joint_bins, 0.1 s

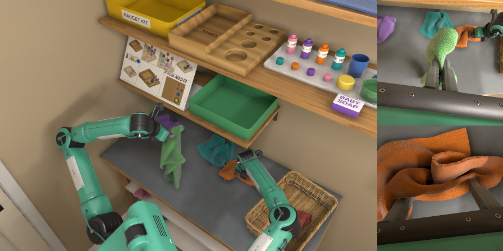R joints 101 9 -112 67 -81 70 -125, 734 -9 17, 20 1 -98, 3 -100 0, 98. L joints 135 61 -88 119 -81 89 -128, 497 264 380, 64 -11 -76, -16 -99 1, 6. Torso joints 491. Base. Camera -155 -385 1362, 54 45 -71, 61 -79 -4

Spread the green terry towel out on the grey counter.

127 127 128 122 129 128 124 227 128 128 128 128 128 128 128 13 128 128 128 128
